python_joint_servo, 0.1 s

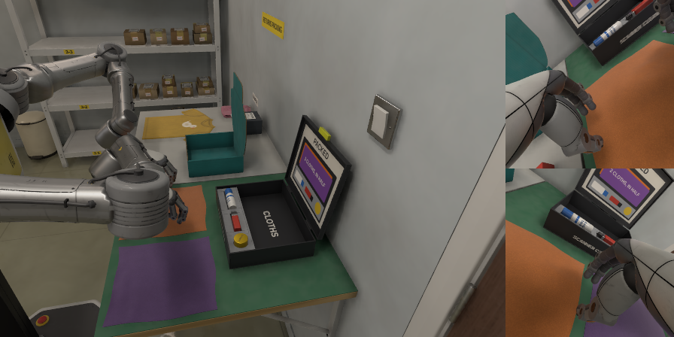R joints 81 27 -86 117 -140 98 -64, 493 18 59, 10 0 -99, 98 -14 10, 43, tips 14 21 134, 25 81 135, 7 81 135, -11 44 71. L joints 70 72 -91 140 -155 72 -81, 465 227 47, 11 0 -99, -99 4 -11, 43, tips 14 -21 134, 25 -81 136, 7 -81 135, -11 -44 71. Torso joints 694. Base. Camera 563 -743 701, 20 82 -53, 97 -22 2
right.servo_j([1.422, 0.466, -1.496, 2.038, -2.445, 1.718, -1.118])
right.gripper.move(0.043)
right.move_thumb(0.014, 0.021, 0.134)
right.move_index(0.025, 0.081, 0.135)
right.move_middle(0.007, 0.081, 0.135)
right.move_ring(-0.011, 0.044, 0.071)
left.servo_j([1.229, 1.248, -1.586, 2.437, -2.703, 1.253, -1.417])
left.gripper.move(0.043)
left.move_thumb(0.014, -0.021, 0.134)
left.move_index(0.025, -0.081, 0.136)
left.move_middle(0.007, -0.081, 0.135)
left.move_ring(-0.011, -0.044, 0.071)
torso.move(0.694)
base.move(0.000, 0.000, 0.000)

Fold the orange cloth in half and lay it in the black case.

right.servo_j([1.441, 0.407, -1.546, 2.069, -2.464, 1.705, -1.095])
right.move_index(0.025, 0.080, 0.135)
right.move_middle(0.007, 0.080, 0.135)
right.move_ring(-0.011, 0.043, 0.071)
left.servo_j([1.228, 1.247, -1.586, 2.435, -2.703, 1.254, -1.416])
left.gripper.move(0.044)
left.move_index(0.025, -0.080, 0.136)
